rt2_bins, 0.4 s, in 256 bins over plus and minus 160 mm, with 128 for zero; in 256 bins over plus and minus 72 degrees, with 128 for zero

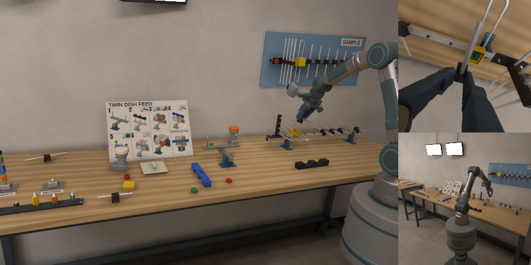R 626 -267 183, 48 -17 -86, 36 93 2, 20. Base. Camera -206 1275 631, 69 -64 -33, -66 -75 5

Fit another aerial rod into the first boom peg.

0 115 105 95 128 128 128 225 128 128 128
